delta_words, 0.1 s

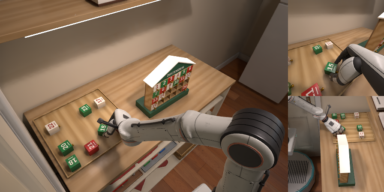R -136 805 567, -51 86 9, 18 0 98, 25, tips 22 34 177, 22 99 178, 9 61 105, -14 57 94, -30 55 84. Base. Camera 852, 4 71 71, 100 -6 0

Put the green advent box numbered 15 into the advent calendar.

R close 17t500503500i500496500m500500500r500500500l500500500 B500500500
